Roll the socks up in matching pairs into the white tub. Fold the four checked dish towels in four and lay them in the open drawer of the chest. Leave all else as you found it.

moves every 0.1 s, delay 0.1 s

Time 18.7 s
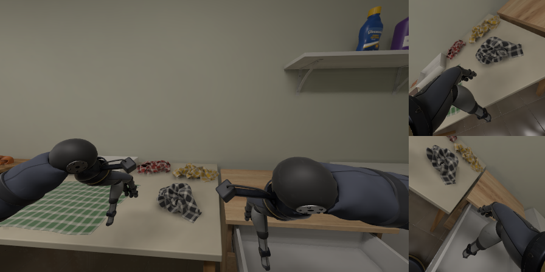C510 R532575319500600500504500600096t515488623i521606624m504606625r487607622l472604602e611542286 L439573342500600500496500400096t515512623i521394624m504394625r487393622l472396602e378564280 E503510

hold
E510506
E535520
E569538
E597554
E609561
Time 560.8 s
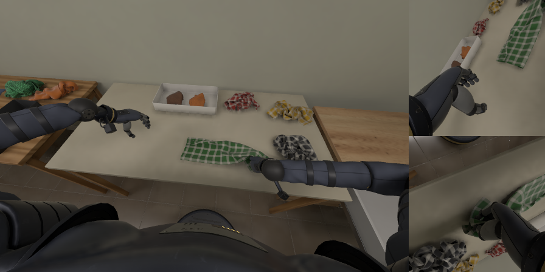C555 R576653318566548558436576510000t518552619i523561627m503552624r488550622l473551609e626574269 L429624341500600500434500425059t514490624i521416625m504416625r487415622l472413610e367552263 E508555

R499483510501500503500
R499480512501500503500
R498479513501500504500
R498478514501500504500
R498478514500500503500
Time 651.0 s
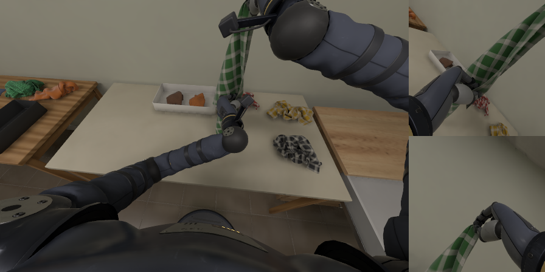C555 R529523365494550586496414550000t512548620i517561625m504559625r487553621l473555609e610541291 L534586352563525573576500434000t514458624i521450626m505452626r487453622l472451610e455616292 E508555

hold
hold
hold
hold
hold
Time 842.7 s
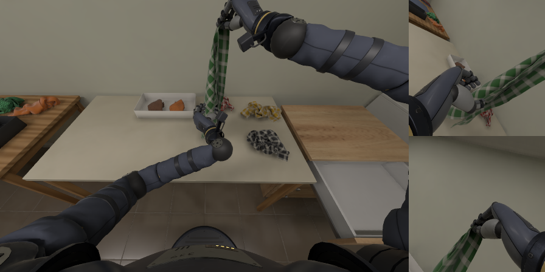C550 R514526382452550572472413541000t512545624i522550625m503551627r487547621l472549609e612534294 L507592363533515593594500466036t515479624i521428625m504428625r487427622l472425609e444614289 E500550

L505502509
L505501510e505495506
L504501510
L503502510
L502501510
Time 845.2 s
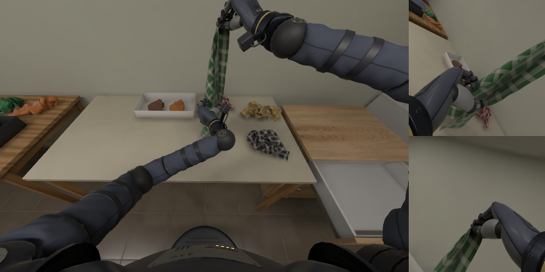C550 R514526382452550572472413541000t512545624i522550625m503551627r487547621l472549609e612534294 L510593373533515593594500466036t515479624i521428625m504428625r487427622l472425609e448611292 E500550

hold
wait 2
Lt500499500i500502500m500501500r500502500l500501500
Lt500497500r500506500l500506500
L500500499t500499500i500501500r500503500l500503500
Lt500496500i500502500m500501500r500505500l500505500
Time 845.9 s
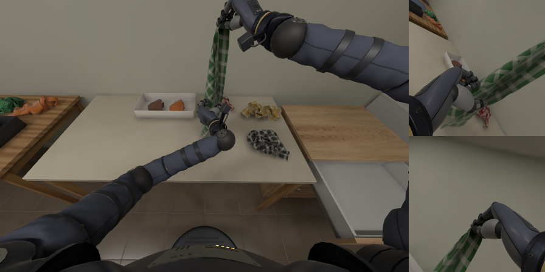C550 R514526382452550572472413541000t512545624i522550625m503551627r487547621l472549609e612534294 L510593373533515593594500466033t515477624i521430625m504429625r487431622l472429609e448611292 E500550

L500500499t501485497i500508498m500505499l500503500
Lt501500500i500501500m500501500r500501500l500501500
Lt501491498i500506499m500504499r500503500l500503500
Lt499503502i500500501m500503501r500501500l500501500
L500499499t500490498i500505499m500503499r500503500l500503500
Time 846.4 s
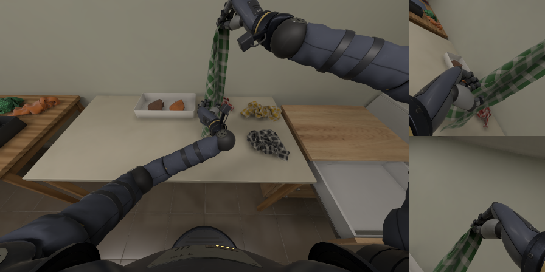C550 R514526382452550572472413541000t512545624i522550625m503551627r487547621l472549609e612534294 L510593373533515593594500466021t516469623i521435625m504432625r487434622l472432609e448611292 E500550

Lt502479493i499511497m500506498r500503500l500503500
L499500498t504465483i499519493m500511496r500504500l500504500
L499500498500499499500i499516494
Lt503479488i499515494m500507498r500503500l500503500
L500499499500500500500t503480489i499516494m501504499r500503500l500503500
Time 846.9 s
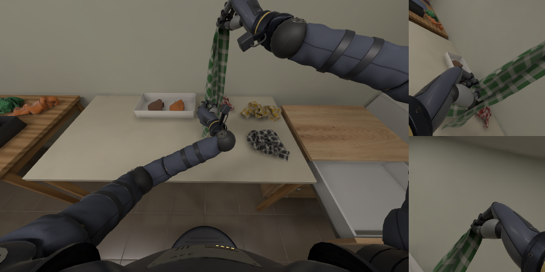C550 R514526382452550572472413541000t512545624i522550625m503551627r487547621l472549609e612534294 L510593372533515593594499467000t516452618i520441623m504443622r487439622l472437609e448611291 E500550

Lt504479489i500517494m501505499r500504500l500504500
Li500518493
Lt504478488i500519493m500507498r500503500l501503500
Lt503478487i499520492r500503500l501503500
L500500499i499521492m500507497
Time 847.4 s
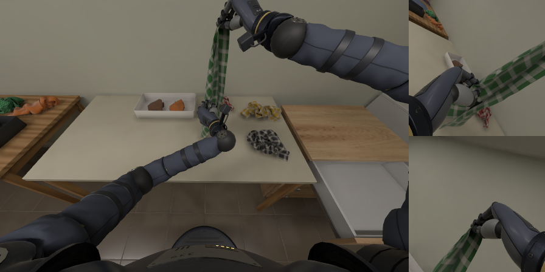C550 R514526382452550572472413541000t512545624i522550625m503551627r487547621l472549609e612534294 L510593372533515593594500467000t517451619i522440625m504444623r487444622l472442609e448611291 E500550

Lt503478487m500507497r500502500l500502500
Lt503478487
Lr500502500l500502500
Li493520492m501507498
hold
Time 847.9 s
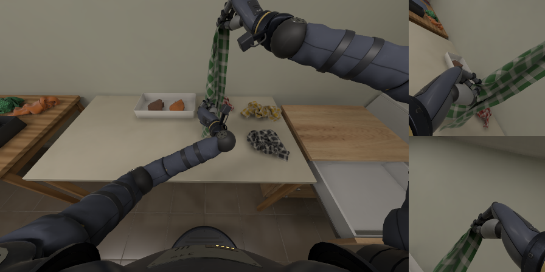C550 R514526382452550572472413541000t512545624i522550625m503551627r487547621l472549609e612534294 L510593372533515593594500467000t517448618i527442625m503446623r487447622l473445609e448611291 E500550

Lt503479487m501507497
Li494521491m501507497r500501500l500501500
Lt504478487r500502500
Li495522490l500501500
Lt505477486i498523489l500501500
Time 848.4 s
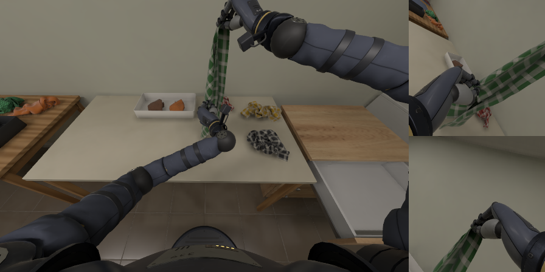C550 R514526382452550572472413541000t512545624i522550625m503551627r487547621l472549609e612534294 L510593372533515593594500467000t514448619i521442626m504447623r487449622l473446609e448611291 E500550

Lt505477486i497524489m501508496l500501500
L499499500
R501500501499502500500 L493498500500501503500l500501500
R503500502499503500500 L486497501499502506500e482496504
R503499502499503500500 L483495501499502508500
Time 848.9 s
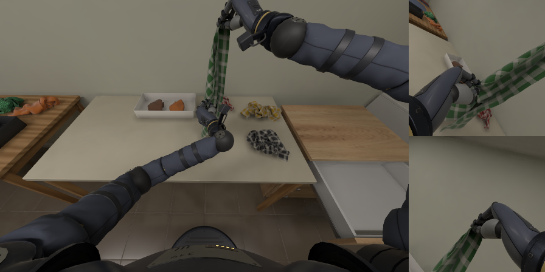C550 R515526382453550573473414543000t512545624i522550626m503551627r487547621l472549609e611534294 L508593372533516593594503466000t515447619i524442626m505446624r487449622l472448609e446611291 E500550

R503500502499504499500 L482495502499502508500
R504500502499504499500 L482494502499502509500
R504500502499504500500 L481493503499502509500
R504500503499505500500 L481492503500503510500
R504500503499505499500 L480491503499503510500e474490504
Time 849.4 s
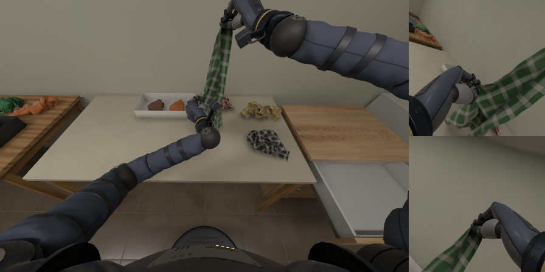C550 R517526384459552575476415546000t512545624i522550626m503551627r487547621l472549609e611532294 L498590373534523591591517462000t516447619i524442626m505446624r487449622l472448609e435609293 E500550

R505500504499505499500 L479490504499503511500e474487504
R505500504498506499500 L479489505499503512500e474487503
R506501504498506500500 L480488505499503512500e475486503
R506501504499506500500 L480486505499504513500
R507501505498506499500 L481484506498504514500
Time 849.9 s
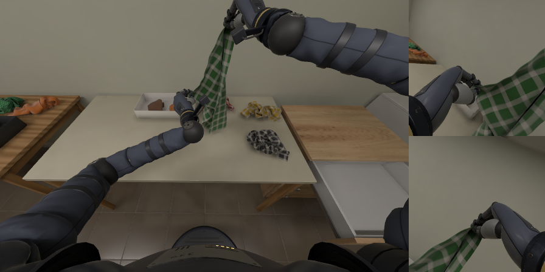C550 R521527386467554577480416551000t512545624i522550626m503551627r487547621l472549609e610530294 L487584375533532589583535456000t516447619i524442626m505446624r487449622l472448609e422602295 E500550

R507500505498507499500 L482483507498504514500
R507500505498507499500 L485482507499504515500
R508501505498507499500 L487481508499504515500
R508501505498507500500 L490480509498504515500
R508501506499506500500 L491478509498504516500e486474507
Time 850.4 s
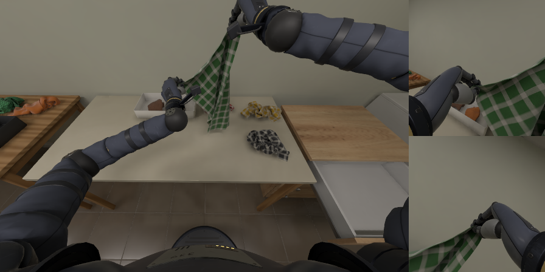C550 R525527389478558579487419556000t512545624i522550626m503551627r487547621l472549609e608528295 L478574380529545584565556448000t515447619i524442626m505446624r487449622l472448609e409590297 E500550

R508501506499506499500 L492476509499504516500e487473507
R509501506498506499500 L492475511499504515500e489474506
R508501505498506500500 L493475512498504515500e492475506
R508501505499506500500 L494473512498504515500e493474506
R508502505499505499500 L495473512499504514500e494475505
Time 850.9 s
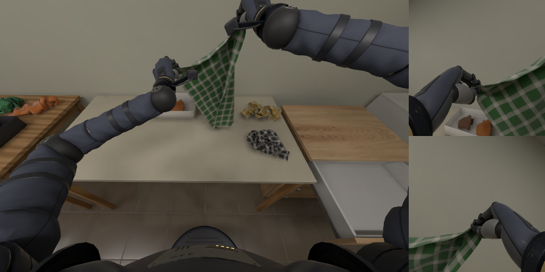C550 R530528392486560579492420559000t512545624i522550626m503551627r487547621l472549609e607527296 L474562385521554581544569443000t515446619i524442626m505445624r487449622l472448609e404579300 E500550

R508502505498505499500 L495473512499504513500e496475505
R507502505498505500500 L496474512499504512500e498476505
R507501505499505500500 L497474512499503512500e499475505
R507501505499505499500 L498475511499503511500
R506502504499504499500 L499476511499503511500
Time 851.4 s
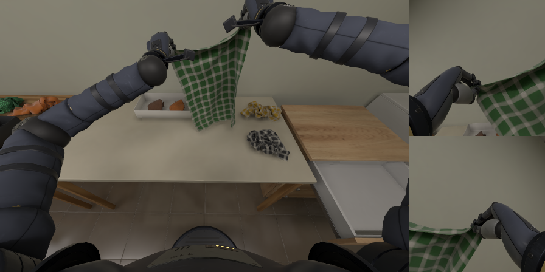C550 R534529395494562578497422562000t512545624i522550626m503551627r487547621l472549609e605526297 L472548392513560579523576439000t515446618i524442626m505445624r487449622l472448609e402565302 E500550

R506502503499504500500e498496500 L499477510499503510500
R506502504499504500500 L499478510499503509500
R505501504499503500500 L499479510499502508500
R504501503499503500500 L500479509500502508500
R505501503499503499500 L501480509500502508500
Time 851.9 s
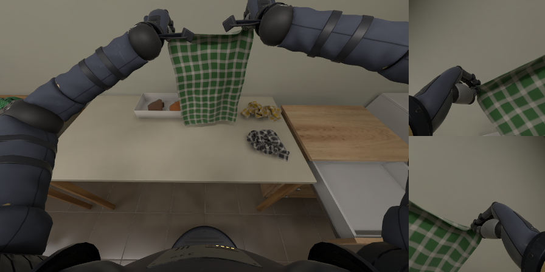C550 R537530397499564577501423564000t513545624i522550626m503551627r487547621l472549609e604525297 L471537397506564577507577436000t515446618i524443626m505445624r487449622l472448609e404555305 E500550

R505501503499503499500 L501482508499502507500
L500489505500501505500
hold
L498500500500500500500
hold
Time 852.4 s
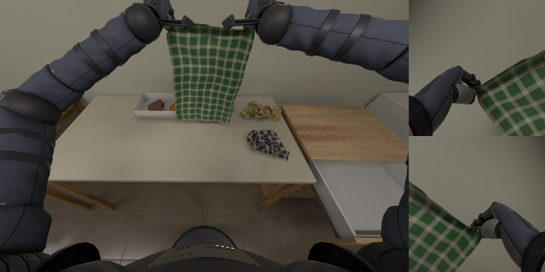C550 R539531398502565576502424565000t513545624i522550626m503551627r487547621l472549609e603525298 L471531400502564577498577436000t515446618i524443626m505445624r487449622l472448609e406549306 E500550

hold
hold
R502508506 L501507505
R504515511 L503515511
R504519513 L504519513e505507503
